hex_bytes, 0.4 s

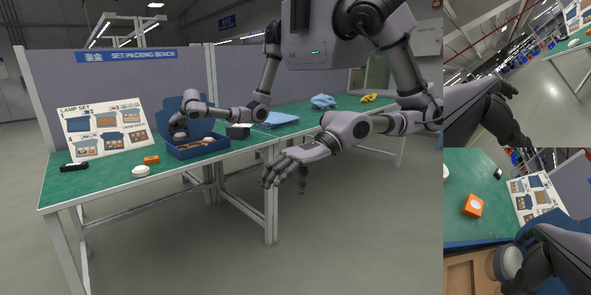R -232 311 1132, 7 93 35, -95 -5 31, 45, tips 16 6 125, 24 87 126, 5 45 63, -12 43 55, -28 40 51. L 137 300 530, -39 91 -12, 89 41 19, 96, tips 15 12 123, 26 -105 124, 5 -106 125, -16 -106 122, -40 -102 103. Base. Camera 410, -2 33 94, 100 7 0

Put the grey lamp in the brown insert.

7D08A398B800800800B04800800800800800800800800800800800800800800800800800800800800800000800800800800800800800800800800800800800800800800800800
